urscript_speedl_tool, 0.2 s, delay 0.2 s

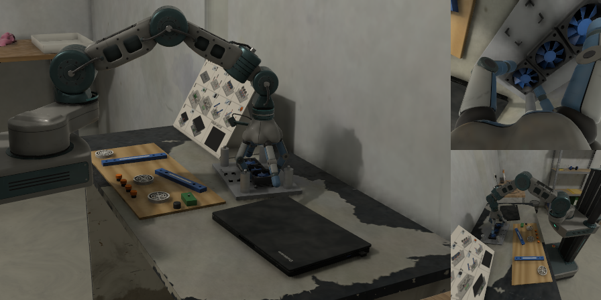R 106 593 1578, 0 100 0, 97 0 26, 56, tips 0 -37 159, 124 0 138, 0 37 158, -124 0 138. Base. Camera 641, 0 32 95, 100 -1 0

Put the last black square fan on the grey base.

speedl(in_tool([-0.001, 0.000, 0.015, 0.00, 0.00, 0.00]), a=5)
rq_move(190)
set_thumb([0.000, 0.000, 0.000])
set_index([0.000, 0.000, 0.000])
set_middle([0.000, 0.000, 0.000])
set_ring([0.000, 0.000, 0.000])
set_base([0.000, 0.000, 0.00])
